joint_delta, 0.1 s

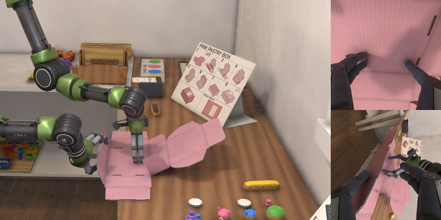R joints 7 -20 113 26 -84 -72, 402 -88 940, 40 83 -38, 18 34 92, 66, tips 0 -46 145, 12 38 147, -12 38 147. L joints -30 18 73 -37 -106 -65, 528 44 879, 8 -1 -100, 0 100 -1, 84, tips 0 51 145, 12 -50 146, -12 -49 147. Torso joints 737. Base. Camera 555 -1640 1690, 4 93 -36, 100 -3 3

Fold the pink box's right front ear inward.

R580557435534418323495t500506501i500500500m500500500 L500499479506513516501t500498500i500496501m500499500 T499 B500500500
